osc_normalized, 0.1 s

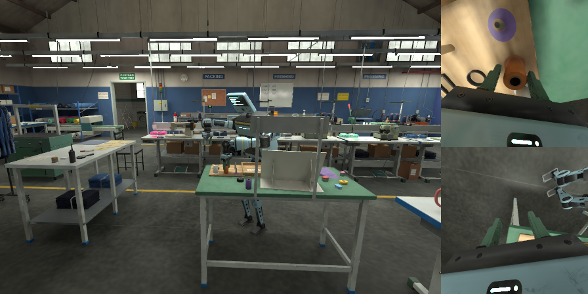R 454 -238 182, 0 0 -100, -97 26 0, 56. L 561 231 63, 0 1 -100, 93 38 1, 55. Base. Camera 1649 1668 627, -57 -80 -21, -81 58 1

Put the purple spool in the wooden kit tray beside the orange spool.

[0.000, 0.000, 0.000, 0.000, 0.000, 0.000, -0.01, 0.000, 0.005, 0.031, 0.000, 0.000, 0.000, -0.01, 0.000, 0.000, 0.000]
